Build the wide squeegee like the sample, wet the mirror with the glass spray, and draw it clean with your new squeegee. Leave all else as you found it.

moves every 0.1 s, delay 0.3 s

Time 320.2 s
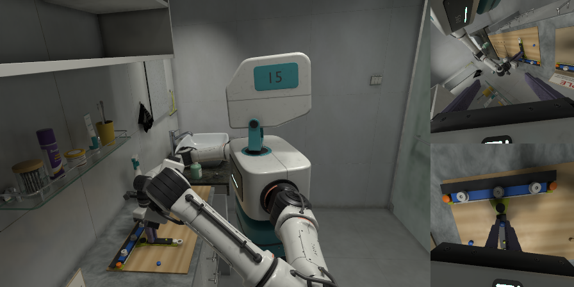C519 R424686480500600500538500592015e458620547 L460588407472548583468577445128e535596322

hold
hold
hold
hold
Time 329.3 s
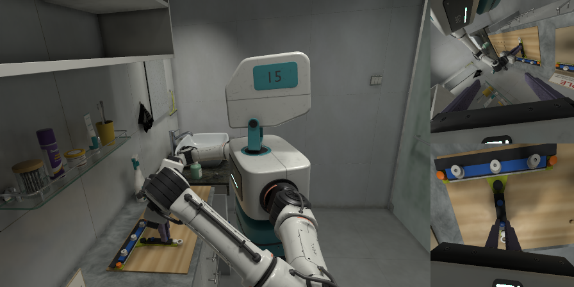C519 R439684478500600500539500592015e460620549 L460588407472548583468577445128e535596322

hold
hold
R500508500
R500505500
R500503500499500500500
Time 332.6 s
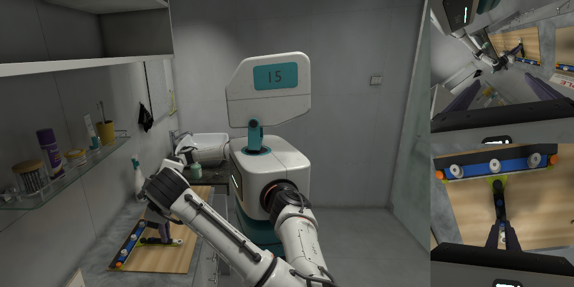C519 R439685478500600499539501592015e460621550 L460588407472548583468577445128e535596322

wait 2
R500504501
R500503502
R501503501
R502504500
hold
R501504500
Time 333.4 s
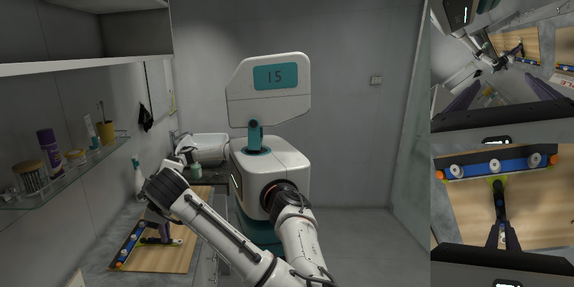C519 R439685478500600499539501592015e460621550 L460588407472548583468577445128e535596322

R501504499
R501504498
hold
R500504499
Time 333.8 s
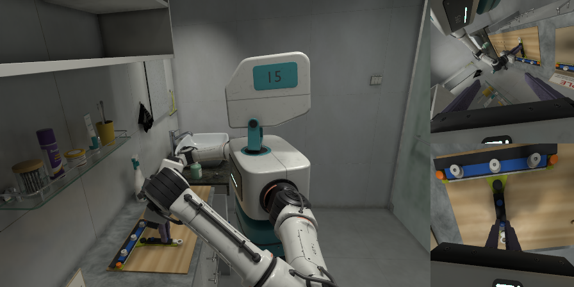C519 R439685478500600499539501592015e460621550 L460588407472548583468577445128e535596322

R499504499
hold
R498503499
R497503500
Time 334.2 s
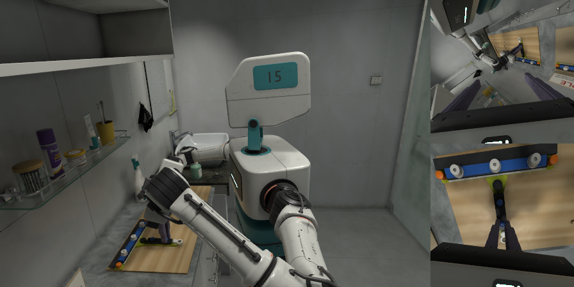C519 R439685478500600500539500592015e460621550 L460588407472548583468577445128e535596322

R497503501500500500500
hold
R497503502
R498504503
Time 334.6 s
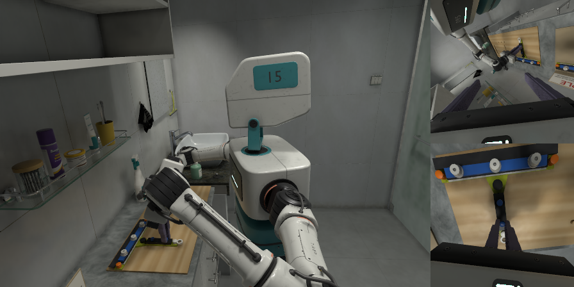C519 R439685478501600500539500592015e460621550 L460588407472548583468577445128e535596322

hold
R498503504
R499504504
R501504503
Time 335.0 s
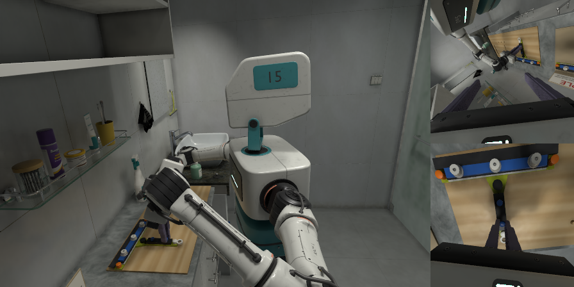C519 R439685478501600499539500592015e460621550 L460588407472548583468577445128e535596322

hold
R502504502
R503504501
R504504500
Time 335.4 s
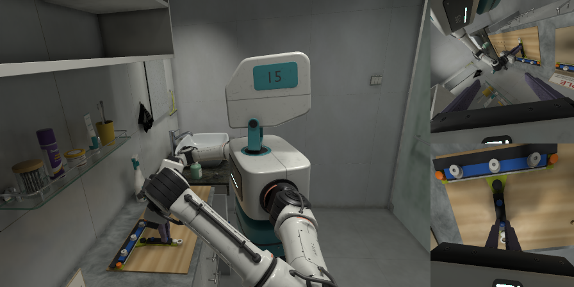C519 R439685478500600499539501592015e460621551 L460588407472548583468577445128e535596322

R504504499
R504504498
R504504497
R504504496
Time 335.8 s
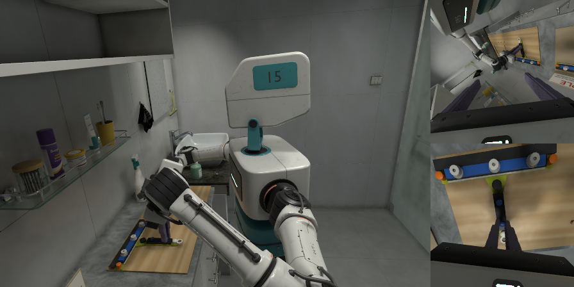C519 R439685478499600499539501592015e460621551 L460588407472548583468577445128e535596322

R504504495
R503504496
R502504495
R500504497
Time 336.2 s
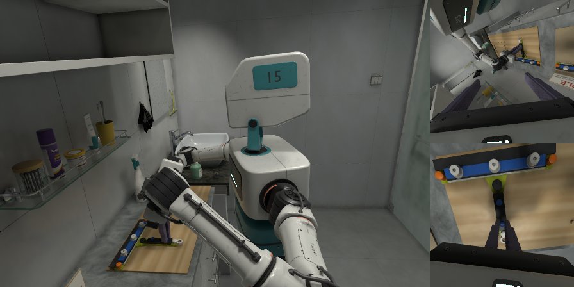C519 R439685478499600500539500592015e460621550 L460588407472548583468577445128e535596322

hold
R499503498
R497503498
R496503499
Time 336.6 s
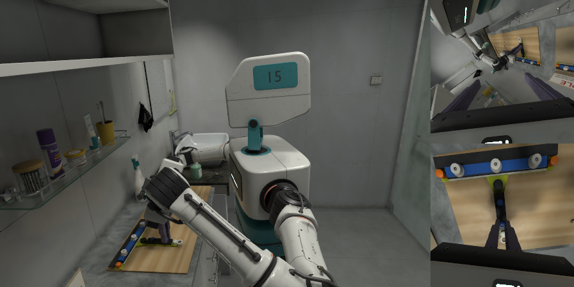C519 R439685477500600501539499592015e459621549 L460588407472548583468577445128e535596322

R496504500
R496503502
R495503503
R495504505
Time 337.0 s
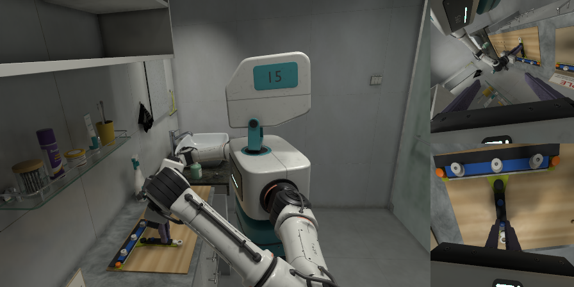C519 R439685477501600500539500592015e459621549 L460588407472548583468577445128e535596322

R497504505
R498503507
R499504507
R500504505
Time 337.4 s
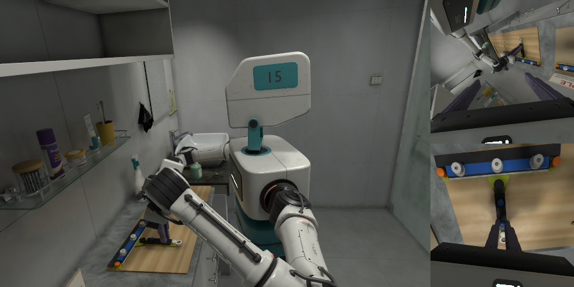C519 R438685477501600499538501592015e460621550 L460588407472548583468577445128e535596322

R501504504
R502504504
R503504504
R504504504
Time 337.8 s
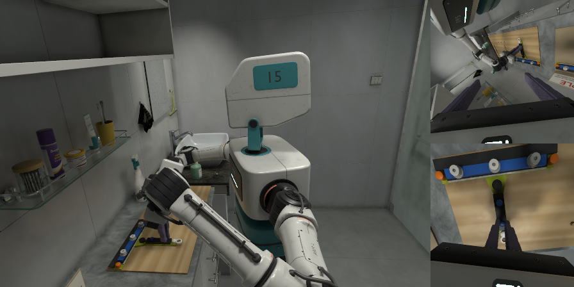C519 R438685478500600499539501592015e460621551 L460588407472548583468577445128e535596322

R506504503
R506505502
R506505501
R507505499
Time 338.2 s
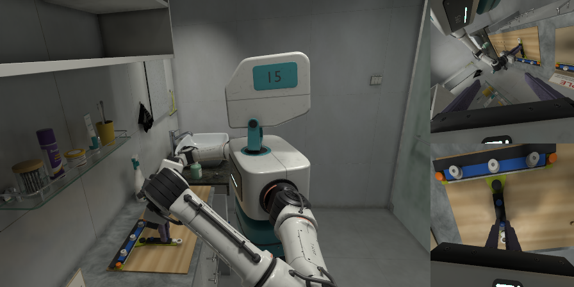C519 R438685479499600499539501592015e461621551 L460588407472548583468577445128e535596322

R507505498
R508504497
R507504497
R506504496
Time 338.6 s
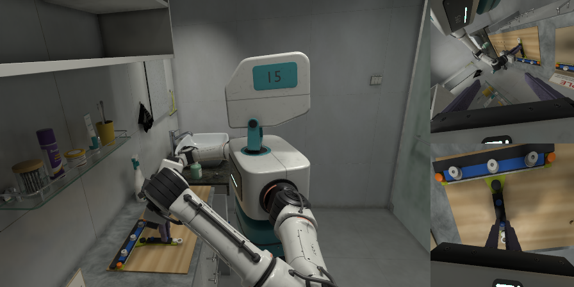C519 R439685479498600500539501592015e461621551 L460588407472548583468577445128e535596322

R504504496
R503504496
R501504496
R500504495
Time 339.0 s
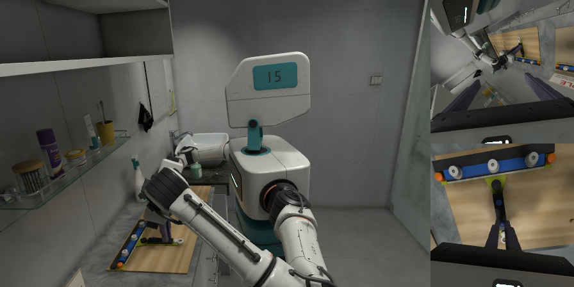C519 R440685478499600500539500592015e460621550 L460588407472548583468577445128e535596322

R499504495
R499504494
R497503496
R496503496
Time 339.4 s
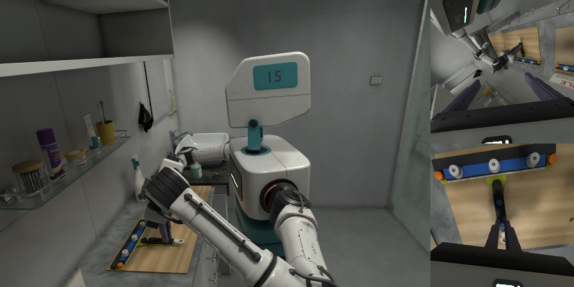C519 R440685478500600501539499592015e460621549 L460588407472548583468577445128e535596322

R495503499
R495503501
R494503502
R494503503
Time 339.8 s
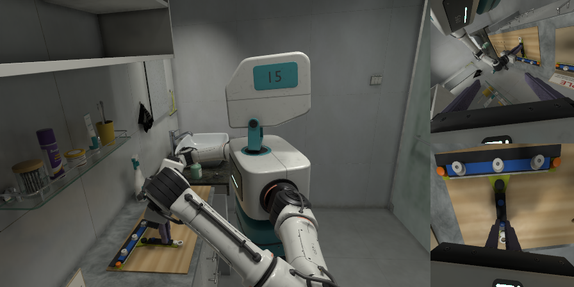C519 R439685476501600500539499592015e459621548 L460588407472548583468577445128e535596322

R494504504
R497504505
hold
R497503506
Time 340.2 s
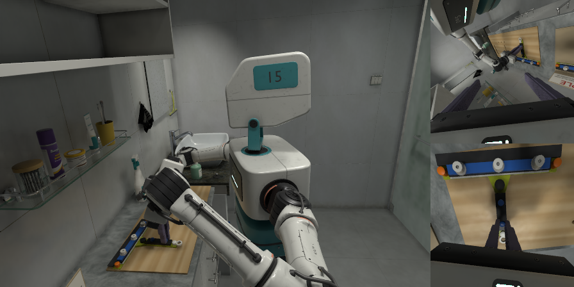C519 R438685477501600499539500592015e459621549 L460588407472548583468577445128e535596322

R498504506
R499504506
hold
R501504504
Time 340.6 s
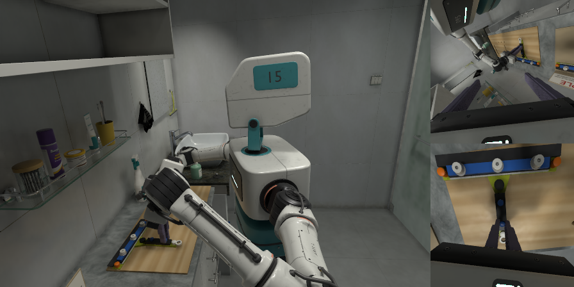C519 R438685477501600499538501592015e460621550 L460588407472548583468577445128e535596322

R502504504
R503504504
R504504504
R505505503
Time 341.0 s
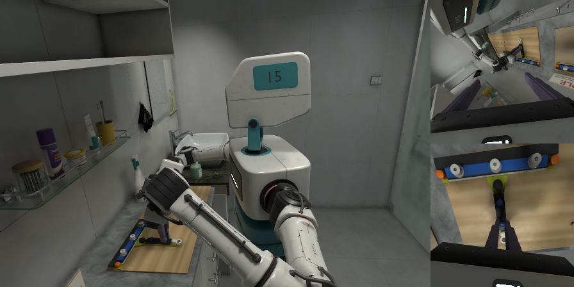C519 R438685478500600499539501592015e460621551 L460588407472548583468577445128e535596322

R506505502
R507504501
R507505500
R505505499
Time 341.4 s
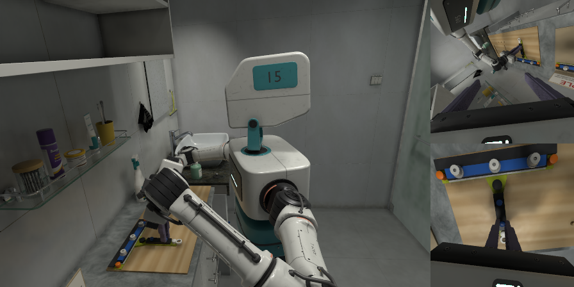C519 R438685478499600499539501592015e460621551 L460588407472548583468577445128e535596322

R504504498
R504504497500502498500
R504504496500501498500
R504504496499497498500
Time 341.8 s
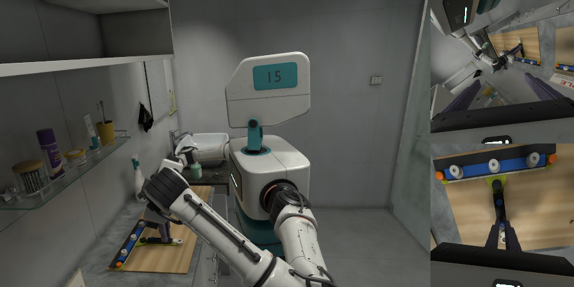C519 R439685478499600500539501592015e460621551 L460588407472548583468577445128e535596322

R504504496499496499500
R502504496
R502504497499501499500
R501504497499503499500
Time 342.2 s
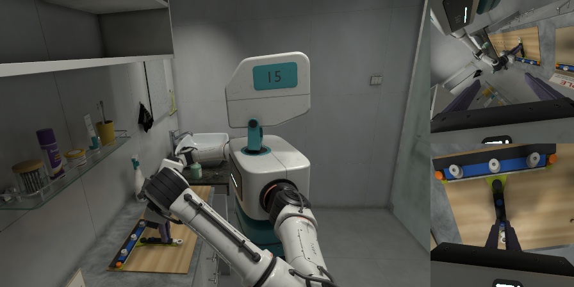C519 R439685478500600500539500592015e460621550 L460588407472548583468577445128e535596322

R501503496
R501503496499498499500
R500504498499496499500
hold
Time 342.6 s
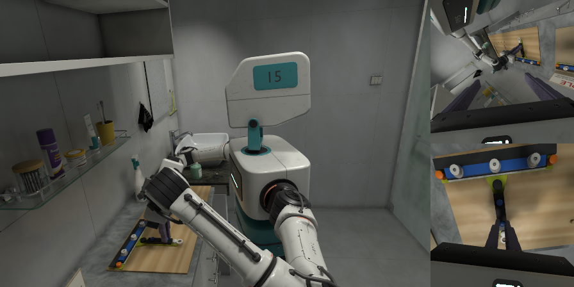C519 R439685478500600500540500592015e460621550 L460588407472548583468577445128e535596322

R501503500500501500500
R500503501500503500500
R500504502500503499500
R501504502500500499500
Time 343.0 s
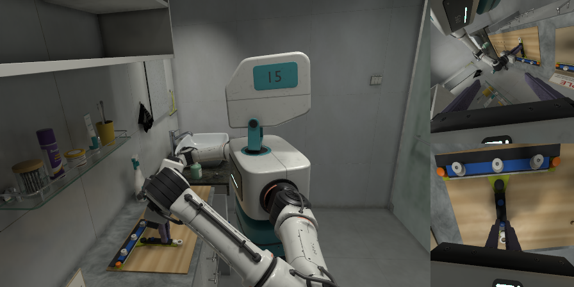C519 R439685477500600500537500593015e460621549 L460588407472548583468577445128e535596322

R501504502500497500500
R501504502500497500500
R501504502501500499500
R501504502501503499500
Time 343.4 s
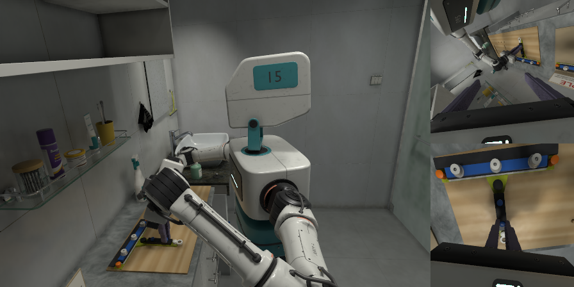C519 R439685477500600500540500592015e460621550 L460588407472548583468577445128e535596322

R501504502501503499500
R500504501
R500504501500498499500
R500504502500496500500
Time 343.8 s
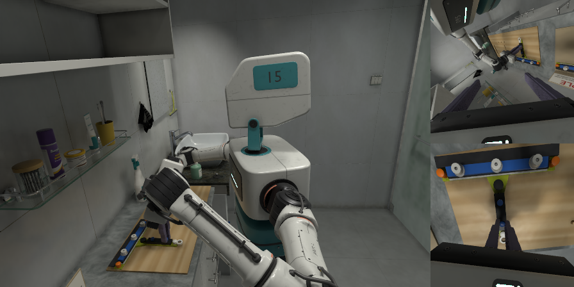C519 R439685478500600500539500592015e460621550 L460588407472548583468577445128e535596322

R499504502
R499504502501502500500
R498504502501504499500
R498504503
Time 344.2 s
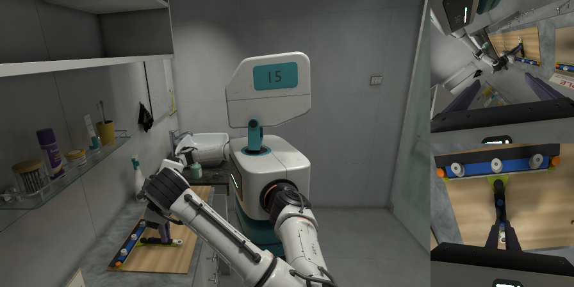C519 R439685478500600499537501593015e460621550 L460588407472548583468577445128e535596322

R498504504501499500500
R498503504501497501500
R498504505
R499504505501501500500
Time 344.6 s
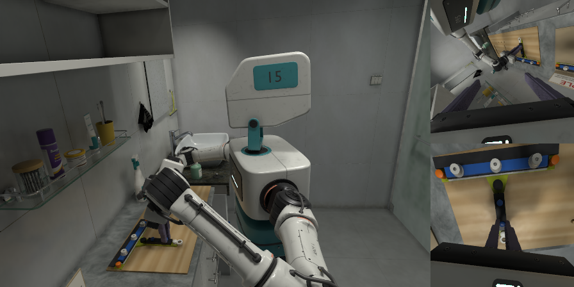C519 R439685478501600499540500592015e460621550 L460588407472548583468577445128e535596322

R499504505501504500500
R500504503
R501504503501500500500
R501504502501497500500
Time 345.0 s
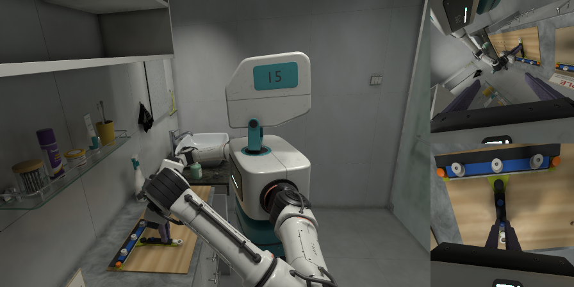C519 R439685478500600499538501593015e460621550 L460588407472548583468577445128e535596322

R501504501501497499500
R501504501501500499500
R502504500501503499500
R502504498500503500500
